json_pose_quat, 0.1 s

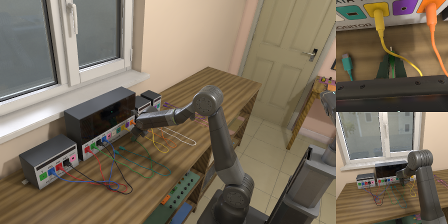R 674 -14 15, 42 -1 -91, -1 -100 0, 10. Base. Camera 7 811 851, 42 -74 -52, -83 -55 11
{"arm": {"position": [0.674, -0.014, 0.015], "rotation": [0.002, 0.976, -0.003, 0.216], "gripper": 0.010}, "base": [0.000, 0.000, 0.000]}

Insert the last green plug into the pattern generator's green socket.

{"arm": {"position": [0.670, -0.013, 0.020], "gripper": 0.000}}
